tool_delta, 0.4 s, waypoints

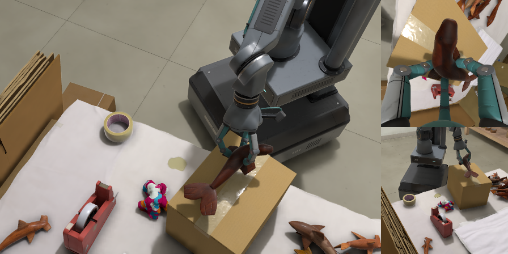R 195 1011 570, 1 92 -39, -50 -34 -80, 42, tips 0 -30 146, 30 16 146, -20 12 144. Camera 1708, 6 84 53, 100 -7 0

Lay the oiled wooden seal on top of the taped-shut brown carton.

R529479534501501499486t501511496i482486492m507501498
